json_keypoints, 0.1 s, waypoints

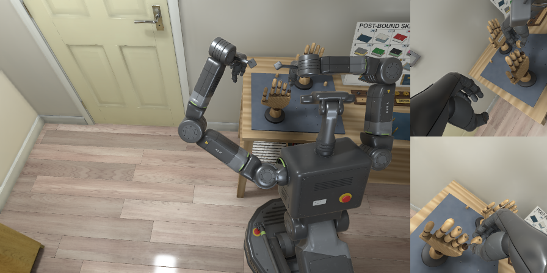R 464 19 1027, 4 -1 -100, 96 -29 4, 9, tips 15 36 125, 21 60 127, 4 60 127, -13 69 122, -28 72 109. L 469 255 1101, 0 0 -100, -77 64 0, 29, tips 15 -25 125, 21 -69 126, 4 -69 126, -13 -69 122, -28 -71 109. Base. Camera -347 490 1917, 56 -6 -83, -16 -99 -4
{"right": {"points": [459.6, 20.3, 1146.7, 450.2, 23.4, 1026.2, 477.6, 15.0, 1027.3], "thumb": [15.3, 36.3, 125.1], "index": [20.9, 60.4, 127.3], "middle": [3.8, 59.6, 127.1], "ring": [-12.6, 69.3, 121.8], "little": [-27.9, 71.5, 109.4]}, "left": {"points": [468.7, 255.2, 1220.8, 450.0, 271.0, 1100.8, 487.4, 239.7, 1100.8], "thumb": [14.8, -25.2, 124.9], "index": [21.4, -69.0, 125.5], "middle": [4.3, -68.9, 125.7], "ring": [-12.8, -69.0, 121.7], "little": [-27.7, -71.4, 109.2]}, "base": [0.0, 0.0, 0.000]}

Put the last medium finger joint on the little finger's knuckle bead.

{"right": {"points": [459.2, 19.9, 1126.7, 453.9, 21.6, 1006.5, 473.1, 15.8, 1007.2], "thumb": [15.4, 46.8, 121.7], "index": [20.0, 55.3, 126.0], "middle": [4.3, 54.1, 124.8], "ring": [-12.6, 69.0, 121.8], "little": [-27.9, 71.7, 109.4]}, "left": {"points": [469.3, 254.8, 1220.9, 450.5, 270.7, 1100.9, 488.1, 239.3, 1100.9], "thumb": [14.9, -25.2, 124.9], "index": [21.3, -69.1, 125.5], "middle": [3.4, -69.0, 125.7], "ring": [-12.8, -68.9, 121.8], "little": [-27.6, -71.2, 109.2]}, "base": [0.0, -0.3, -0.001]}
